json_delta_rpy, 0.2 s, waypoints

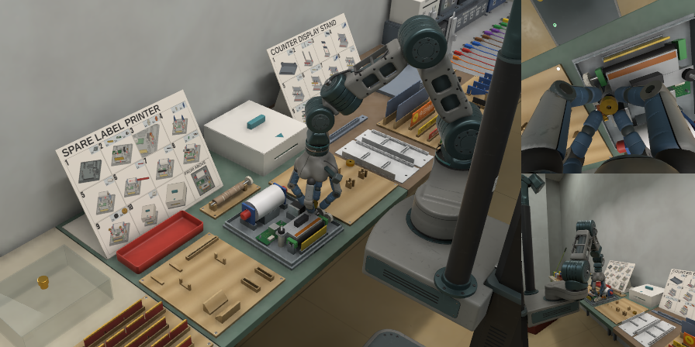R 379 62 76, -1 0 -100, 93 37 -1, 32, tips 0 -26 157, 26 0 157, 0 26 157, -25 0 157. Base. Camera -374 1217 1130, 51 -64 -58, -77 -64 2

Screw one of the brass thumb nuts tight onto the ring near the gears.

{"arm": {"position": {"x": 0.8, "y": 0.6, "z": -0.1}, "rotation": {"roll": 0.0, "pitch": 0.0, "yaw": 30.5}, "thumb": {"thumb_x": 0.0, "thumb_y": 0.6, "thumb_z": -0.2}, "index": {"index_x": 0.2, "index_y": 0.0, "index_z": 0.0}, "middle": {"middle_x": 0.0, "middle_y": 0.4, "middle_z": 0.1}, "ring": {"ring_x": -0.4, "ring_y": 0.0, "ring_z": 0.1}}, "base": {"forward": 0.2, "left": 0.0, "turn_left": 0.0}}
